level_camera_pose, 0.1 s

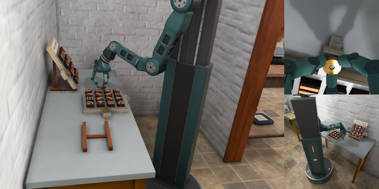R -180 592 1402, 1 100 -1, 100 -1 0, 21, tips 0 -18 151, 16 10 151, -16 10 152. Base. Camera 637, 4 41 91, 100 -9 0
R455648601501600499600499500021t500500500i500500500m500500500 B500500500

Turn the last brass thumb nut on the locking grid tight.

R455648600500600500595500469018t500528482i465480471m535479471
